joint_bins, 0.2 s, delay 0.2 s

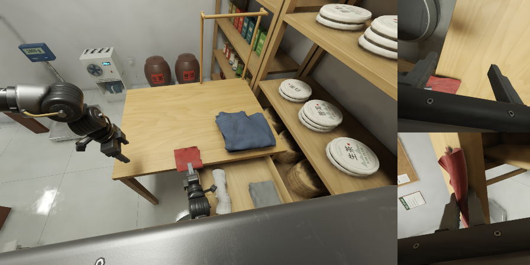R joints -14 -3 -52 94 49 -7 83, 409 -10 814, 95 7 -31, -31 -2 -95, 13. L joints 102 40 -124 118 -54 -2 -96, 458 249 960, 3 -14 -99, 99 17 0, 81. Torso joints 817. Base. Head -9 54. Camera 122 -11 1503, 58 -9 -81, -15 -99 0

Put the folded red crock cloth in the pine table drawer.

128 128 128 128 128 128 128 28 128 128 128 128 128 128 128 187 128 128 128 128 128 128
